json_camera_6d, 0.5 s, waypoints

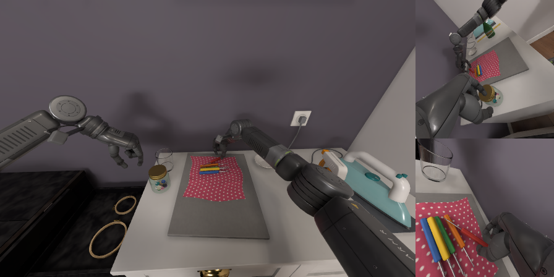R 59 85 717, 0 85 52, -60 -42 69, 15, tips 16 26 124, 15 69 125, 6 43 74, -10 40 66, -22 39 60. L -260 87 476, 1 85 53, -97 13 -20, 17, tips 15 -25 124, 15 -69 125, 6 -43 74, -10 -40 66, -21 -39 59. Base. Camera 705, 0 -85 -52
{"right": {"position": [0.059, 0.085, 0.717], "rotation": [-0.803, 0.307, -0.510, -0.596, -0.419, 0.685], "gripper": 0.015, "thumb": [0.016, 0.026, 0.124], "index": [0.015, 0.069, 0.125], "middle": [0.006, 0.043, 0.074], "ring": [-0.010, 0.040, 0.066], "little": [-0.022, 0.039, 0.060]}, "left": {"position": [-0.260, 0.087, 0.476], "rotation": [0.239, 0.510, -0.826, -0.971, 0.131, -0.200], "gripper": 0.017, "thumb": [0.015, -0.025, 0.124], "index": [0.015, -0.069, 0.125], "middle": [0.006, -0.043, 0.074], "ring": [-0.010, -0.040, 0.066], "little": [-0.021, -0.039, 0.059]}, "base": [0.000, 0.000, 0.000]}

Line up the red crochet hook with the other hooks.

{"right": {"position": [0.059, 0.097, 0.726], "rotation": [-0.811, 0.307, -0.497, -0.585, -0.427, 0.690], "gripper": 0.015, "thumb": [0.016, 0.026, 0.124], "index": [0.015, 0.069, 0.125], "middle": [0.006, 0.044, 0.074], "ring": [-0.010, 0.040, 0.066], "little": [-0.021, 0.039, 0.060]}, "left": {"position": [-0.260, 0.087, 0.476], "rotation": [0.239, 0.510, -0.826, -0.971, 0.130, -0.200], "gripper": 0.016, "thumb": [0.015, -0.024, 0.124], "index": [0.015, -0.069, 0.125], "middle": [0.006, -0.043, 0.074], "ring": [-0.010, -0.040, 0.066], "little": [-0.021, -0.039, 0.059]}, "base": [0.000, 0.000, 0.000]}
